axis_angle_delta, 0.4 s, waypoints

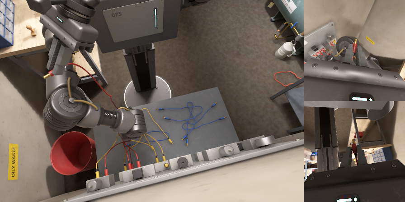R 362 -170 242, -68 -25 -69, 34 -94 0, 16. L 399 -212 740, 45 -65 -61, -82 -58 0, 10. Base. Camera 649 -33 1078, -33 4 -94, 22 97 -4

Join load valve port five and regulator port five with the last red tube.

right position: 0.1 -0.2 0.0; rotation: 0.66 0.46 -0.59 1.3; gripper: 0.0
left position: -0.1 0.8 -0.1; gripper: 0.0
base: 0.0 0.0 0.0
